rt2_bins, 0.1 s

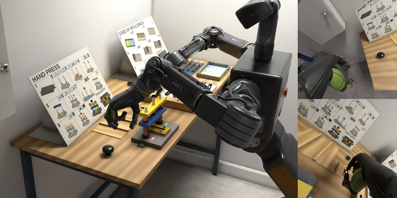R 492 -89 80, 1 0 -100, 100 -2 1, 3, tips 18 33 107, 18 58 108, 7 44 63, -10 41 57, -22 41 51. L 348 418 235, 1 0 -100, -94 -34 -1, 36, tips 14 -21 124, 24 -72 125, 6 -72 126, -10 -40 66, -21 -39 60. Base. Camera -162 1338 828, 38 -82 -43, -90 -43 2

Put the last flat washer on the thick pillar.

0 117 140 142 128 128 128 255 128 128 128 128 128 128 128 128 128 128 128 128 128 128 128 128 128 128 128 128 128 161 128 128 128 128 128 128 128 128 128 128 128 128 128 128 128 128 128 128
